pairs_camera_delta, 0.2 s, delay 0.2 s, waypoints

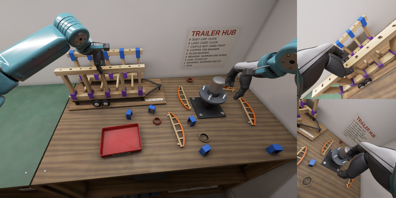R 304 -33 477, 0 70 72, 6 -72 70, 50, tips 15 14 124, 21 79 126, 4 79 125. L -210 -136 590, 0 69 72, 9 72 -69, 19, tips 15 -28 124, 22 -62 125, 4 -62 125. Base. Head 3 46. Camera 560, 0 -70 -72

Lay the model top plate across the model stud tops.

R: position x=+0 y=+0 z=+0 thumb thumb_x=+0 thumb_y=-1 thumb_z=+0 middle middle_x=+0 middle_y=+0 middle_z=+0 | L: position x=+0 y=+0 z=+0 rotation rx=-0.8 ry=+0.1 rz=+0.1 grip=+6 thumb thumb_x=+0 thumb_y=+3 thumb_z=+0 index index_x=+0 index_y=-4 index_z=+0 middle middle_x=+0 middle_y=-3 middle_z=+0 | base forward=+0 left=+0 turn_left=+0.0 | head pan=-0.5 tilt=+0.0
